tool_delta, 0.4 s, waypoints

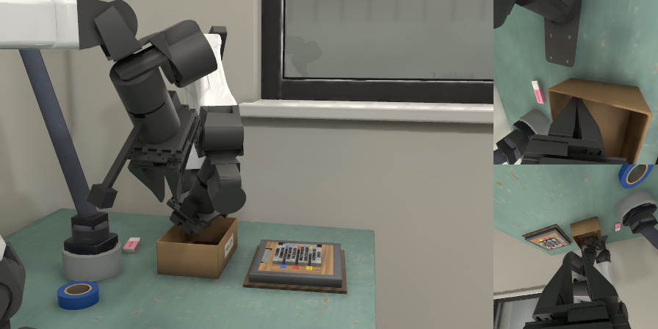R -109 197 726, 18 77 61, -96 -1 29, 22. L -102 350 1010, -42 87 25, 79 48 -37, 0. Camera 379, 0 21 98, 100 0 0

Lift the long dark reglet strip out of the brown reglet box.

R500500500501500502500 L503499501501501511500
